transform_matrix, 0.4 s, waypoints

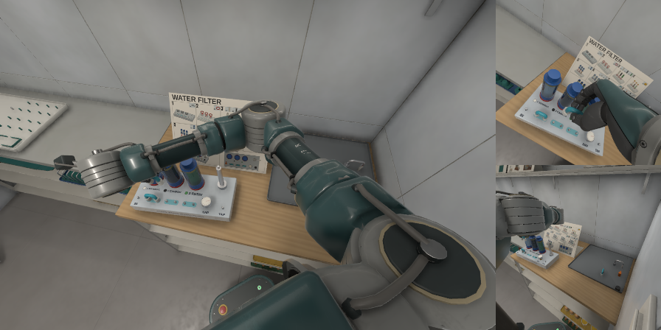R 511 92 248, 10 14 -99, 83 -56 1, 7, tips 15 34 124, 24 56 125, 6 56 125, -10 43 56, -22 42 51. Base. Head -27 56. Camera 118 -32 738, 50 -25 -83, -45 -89 0
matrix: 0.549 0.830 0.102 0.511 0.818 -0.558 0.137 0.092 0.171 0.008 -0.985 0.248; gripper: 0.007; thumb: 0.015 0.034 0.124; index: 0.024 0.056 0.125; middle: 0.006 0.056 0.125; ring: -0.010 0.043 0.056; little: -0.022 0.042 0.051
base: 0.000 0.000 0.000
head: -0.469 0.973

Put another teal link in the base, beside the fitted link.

matrix: 0.549 0.830 0.103 0.511 0.818 -0.558 0.142 0.096 0.175 0.006 -0.985 0.157; gripper: 0.000; thumb: 0.018 0.048 0.120; index: 0.022 0.049 0.123; middle: 0.006 0.050 0.122; little: -0.021 0.041 0.051
head: -0.468 0.972
